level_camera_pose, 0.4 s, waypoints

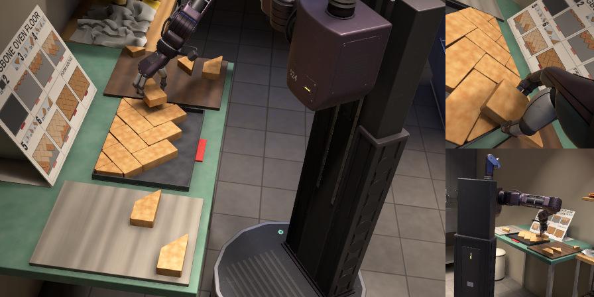R -118 997 1382, 0 100 1, -85 0 -52, 49, tips 13 7 105, 20 69 105, 5 69 105, -8 35 48, -18 35 43. Base. Camera 1876, 5 65 76, 100 -8 0
R470749596500600501415500448049t500500500i500500500m500500500r500500500l500500500 B500500500

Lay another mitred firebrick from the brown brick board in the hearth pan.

R473749576500600501452500412035t501518498i499490499m499490498r500499501
